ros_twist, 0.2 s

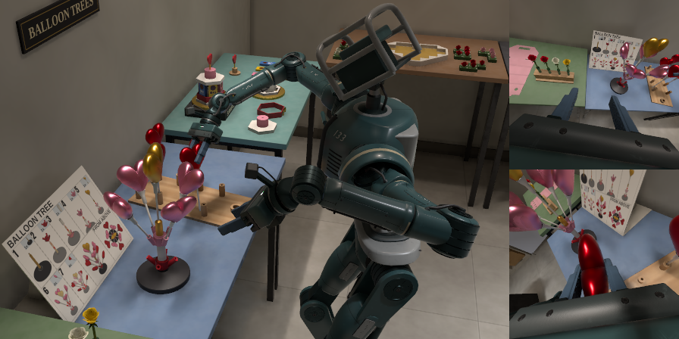R 540 -237 257, 39 64 -66, 71 -66 -23, 38. L 401 426 482, 72 -32 -62, -40 -91 0, 57. Base. Camera 373 1455 1217, -2 -86 -51, -100 2 1

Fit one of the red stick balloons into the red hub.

right_twist: {linear: {x: 0.038, y: 0.052, z: -0.023}, angular: {x: 0.37, y: 0.21, z: -0.55}}
right_gripper: {position: 0.036}
left_twist: {linear: {x: 0.000, y: 0.000, z: 0.000}, angular: {x: 0.00, y: 0.00, z: 0.00}}
left_gripper: {position: 0.057}
cmd_vel: {linear: {x: 0.000, y: 0.000}, angular: {z: 0.00}}
